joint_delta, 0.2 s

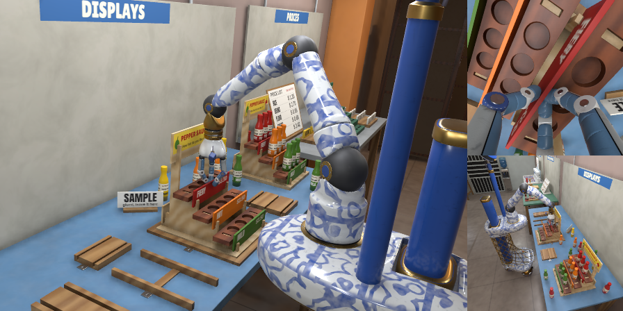R joints 38 38 26 99 -22 49 -2, 510 -161 172, -2 -1 -100, 100 0 -2, 2, tips 0 -14 147, 4 4 145, -7 4 145. Torso joints 593. Base. Camera -145 1007 715, 42 -85 -32, -88 -47 9

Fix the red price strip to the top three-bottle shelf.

R498505498499498498501502t500499499i501500500m499501500 B500500500
